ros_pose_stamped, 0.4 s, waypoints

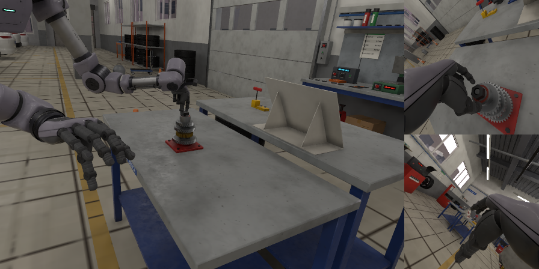R 536 -239 259, 66 -28 -70, 68 -19 71, 96, tips 15 -12 123, 26 105 124, 5 106 125, -16 106 122, -40 102 103. L 466 518 172, 1 0 -100, 5 -100 0, 28, tips 15 -17 124, 23 -76 126, 5 -43 75, -11 -40 66, -27 -38 60. Base. Camera 768 -604 484, -17 92 -34, 98 20 7
right_pose: {position: {x: 0.5364, y: -0.2390, z: 0.2588}, orientation: {x: 0.746, y: 0.543, z: 0.199, w: 0.329}}
right_gripper: {position: 0.0960}
right_thumb: {thumb_x: 0.0150, thumb_y: -0.0120, thumb_z: 0.1231}
right_index: {index_x: 0.0259, index_y: 0.1054, index_z: 0.1244}
right_middle: {middle_x: 0.0050, middle_y: 0.1062, middle_z: 0.1253}
right_ring: {ring_x: -0.0161, ring_y: 0.1062, ring_z: 0.1217}
right_little: {little_x: -0.0397, little_y: 0.1020, little_z: 0.1032}
left_pose: {position: {x: 0.4661, y: 0.5185, z: 0.1722}, orientation: {x: 1.000, y: 0.025, z: 0.003, w: 0.002}}
left_gripper: {position: 0.0281}
left_thumb: {thumb_x: 0.0148, thumb_y: -0.0168, thumb_z: 0.1244}
left_index: {index_x: 0.0231, index_y: -0.0763, index_z: 0.1256}
left_middle: {middle_x: 0.0050, middle_y: -0.0435, middle_z: 0.0746}
left_ring: {ring_x: -0.0113, ring_y: -0.0400, ring_z: 0.0665}
left_little: {little_x: -0.0270, little_y: -0.0376, little_z: 0.0600}
base: {forward: 0.0000, left: 0.0000, turn_left: 0.000}

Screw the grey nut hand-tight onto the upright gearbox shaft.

right_pose: {position: {x: 0.5366, y: -0.2388, z: 0.2588}, orientation: {x: 0.746, y: 0.543, z: 0.200, w: 0.329}}
left_pose: {position: {x: 0.4718, y: 0.5190, z: 0.1694}, orientation: {x: 0.996, y: 0.091, z: 0.001, w: -0.004}}
left_gripper: {position: 0.0277}
left_thumb: {thumb_x: 0.0152, thumb_y: -0.0167, thumb_z: 0.1243}
left_index: {index_x: 0.0229, index_y: -0.0765, index_z: 0.1256}
left_middle: {middle_x: 0.0050, middle_y: -0.0442, middle_z: 0.0741}
left_ring: {ring_x: -0.0113, ring_y: -0.0393, ring_z: 0.0659}
left_little: {little_x: -0.0270, little_y: -0.0384, little_z: 0.0594}
base: {forward: 0.0002, left: 0.0001, turn_left: 0.000}
